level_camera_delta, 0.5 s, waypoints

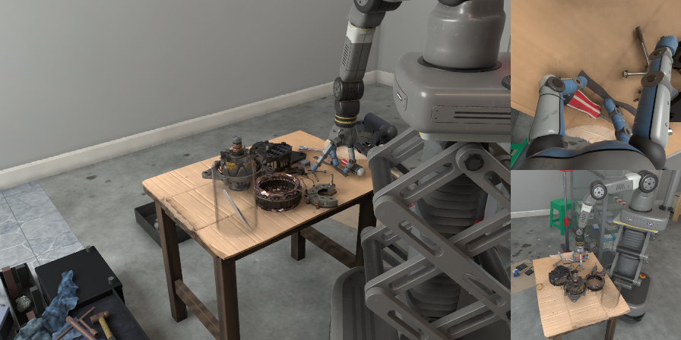R 229 615 1224, -4 100 -3, -40 1 91, 38, tips 0 -26 123, 92 0 112, 0 25 123, -96 0 108. Camera 640, -1 45 89, 100 3 0

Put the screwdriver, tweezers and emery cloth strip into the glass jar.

R500511500501499499501t500500500i504500496m500500499r500500500
